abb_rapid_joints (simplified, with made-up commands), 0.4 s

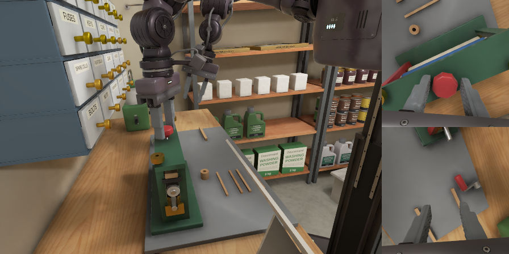R joints 119 48 -125 120 -61 -7 87, 492 -192 196, 34 3 -94, 89 -34 31, 39. L joints 105 3 -119 58 -74 27 115, 596 48 189, 0 0 -100, 51 86 0, 42. Torso joints 843. Base. Camera 596 495 371, -12 -92 -38, -99 16 -7
T_ROB_R: MoveAbsJ [119.4,48.0,-124.8,119.7,-60.8,-7.3,87.2], v10, fine, tool0;
T_ROB_R: g_MoveTo 39.2;
T_ROB_L: MoveAbsJ [104.7,3.0,-118.8,58.4,-73.6,26.8,115.1], v10, fine, tool0;
T_ROB_L: g_MoveTo 41.7;
Set_torso [843.5];
Set_base [0.0,0.0,0.0];

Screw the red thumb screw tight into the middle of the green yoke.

T_ROB_L: MoveAbsJ [101.7,3.8,-112.7,56.1,-78.2,21.7,156.3], v80, fine, tool0;
T_ROB_L: g_MoveTo 38.7;
Set_base [0.0,-0.1,0.0];
